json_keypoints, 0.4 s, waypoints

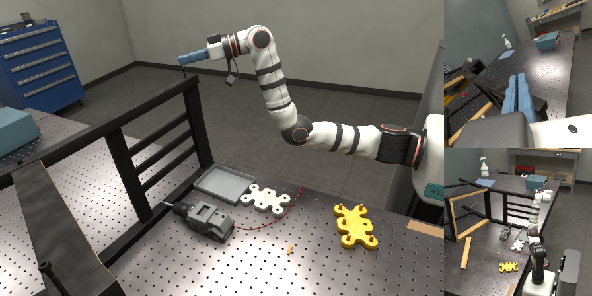R 254 -703 380, 55 -82 -16, -83 -54 -11, 3. Camera 876 -182 627, -68 -47 -56, -51 86 -10
{"arm": {"points": [187.1, -605.1, 399.4, 263.2, -696.8, 381.3, 244.2, -709.3, 378.8]}}

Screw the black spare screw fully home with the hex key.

{"arm": {"points": [265.6, -586.6, 402.4, 268.7, -704.1, 376.2, 248.7, -702.8, 375.8]}}
